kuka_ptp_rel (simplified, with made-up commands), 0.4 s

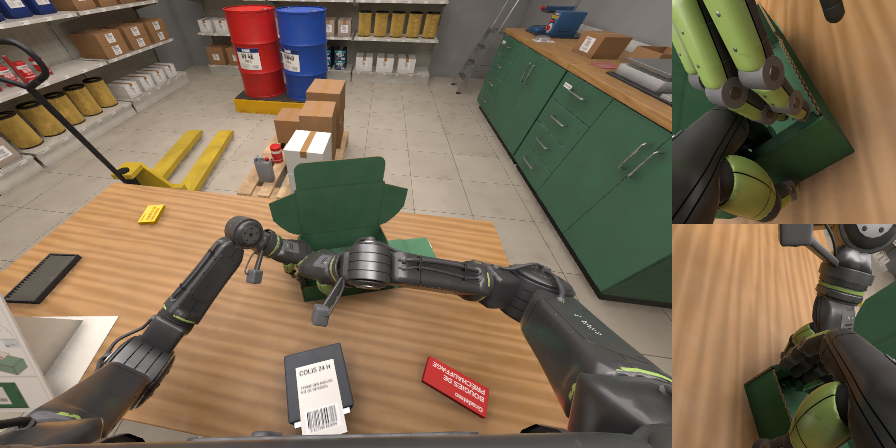R joints 52 26 -75 123 37 -73 36, 356 39 900, 3 2 -100, 61 79 3, 73, tips 15 3 124, 21 90 126, 3 92 128, -12 92 122, -29 93 107. L joints 27 24 -31 97 61 -82 -44, 434 87 827, -1 -1 -100, -18 98 0, 6, tips 15 -39 123, 20 -59 125, 4 -61 125, -12 -62 122, -28 -61 110. Torso joints 445. Base. Head -1 48. Camera 100 0 1413, 67 -1 -74, -2 -100 0

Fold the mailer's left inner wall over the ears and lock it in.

R: PTP_REL {A1 3.05, A2 14.22, A3 5.99, A4 0.05, A5 18.27, A6 10.74, A7 -19.55}
R: GRIP(73.2)
R: SET_middle({middle_x 1.2, middle_y 0.0, middle_z -2.9})
R: SET_little({little_x 1.1, little_y -0.9, little_z 0.9})
L: PTP_REL {A1 -0.18, A2 0.11, A3 0.05, A4 0.34, A5 -0.04, A6 0.02, A7 0.09}
L: GRIP(36.8)
L: SET_thumb({thumb_x -0.7, thumb_y 19.5, thumb_z 1.2})
L: SET_index({index_x 0.1, index_y -16.6, index_z -0.9})
L: SET_middle({middle_x 0.0, middle_y -15.2, middle_z -0.8})
L: SET_ring({ring_x 0.0, ring_y -12.2, ring_z 0.0})
L: SET_little({little_x -0.6, little_y -12.7, little_z 0.0})
